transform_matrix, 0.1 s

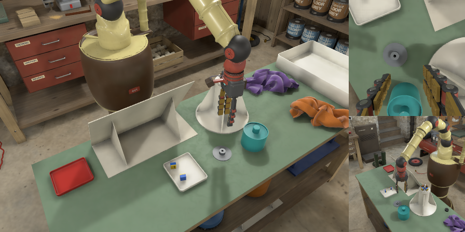R 717 168 956, 1 -1 -100, -95 33 -1, 56. Camera 1241 -362 1637, -63 36 -68, 51 86 -2
matrix: -0.327 -0.945 0.013 0.717 -0.945 0.327 -0.005 0.168 0.001 -0.014 -1.000 0.956; gripper: 0.056

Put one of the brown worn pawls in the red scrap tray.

matrix: -0.326 -0.945 0.002 0.690 -0.945 0.326 -0.005 0.189 0.004 -0.004 -1.000 0.998
